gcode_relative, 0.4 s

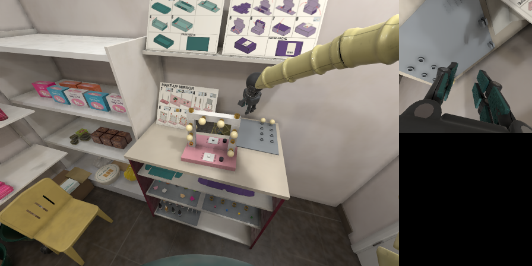R 954 -234 220, 52 -10 -85, 81 38 45, 43. Base. Camera 136 4 677, 78 4 -63, 5 -100 0

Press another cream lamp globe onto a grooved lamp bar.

G91 G1 X47.0 Y-60.1 Z-57.9 A-10.8 B5.6 C10.9 S42.7
